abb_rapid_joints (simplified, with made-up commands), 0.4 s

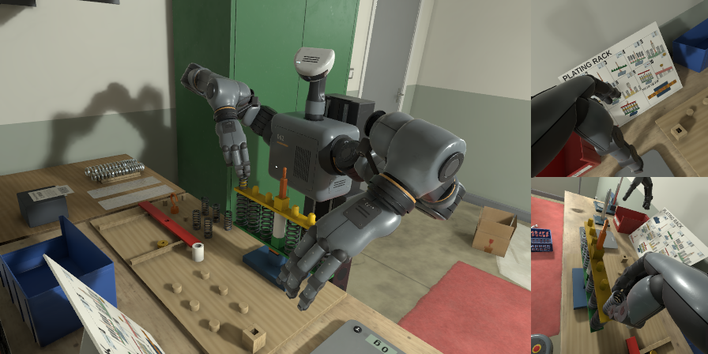R joints 112 62 -74 126 113 -50 36, 395 93 1150, -20 11 -97, 50 87 -1, 18, tips 16 27 123, 25 62 125, 6 61 125, -13 42 57. L joints 36 88 -1 78 98 -85 6, 560 532 1173, 0 -26 -97, -100 1 0, 96, tips 17 13 122, 29 -106 123, 6 -107 125, -18 -107 121. Torso joints 617. Camera 898 807 1486, -59 -72 -38, -79 61 6
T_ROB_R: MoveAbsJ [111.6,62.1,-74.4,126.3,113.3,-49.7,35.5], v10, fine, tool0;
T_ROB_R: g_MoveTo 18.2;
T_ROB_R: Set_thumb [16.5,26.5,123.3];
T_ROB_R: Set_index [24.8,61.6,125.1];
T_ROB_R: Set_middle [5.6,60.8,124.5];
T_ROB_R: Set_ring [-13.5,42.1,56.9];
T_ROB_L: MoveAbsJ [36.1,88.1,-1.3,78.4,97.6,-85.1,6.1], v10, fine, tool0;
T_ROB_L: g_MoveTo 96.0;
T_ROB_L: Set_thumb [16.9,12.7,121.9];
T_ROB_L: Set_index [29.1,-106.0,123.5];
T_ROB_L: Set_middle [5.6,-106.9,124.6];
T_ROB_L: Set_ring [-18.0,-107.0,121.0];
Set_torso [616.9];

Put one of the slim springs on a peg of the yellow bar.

T_ROB_R: MoveAbsJ [111.4,62.2,-74.6,126.8,112.8,-49.3,35.9], v10, fine, tool0;
T_ROB_R: g_MoveTo 3.2;
T_ROB_R: Set_thumb [19.0,41.5,119.8];
T_ROB_R: Set_index [23.9,53.1,122.6];
T_ROB_R: Set_middle [5.6,53.0,121.3];
T_ROB_R: Set_ring [-13.4,42.6,56.4];
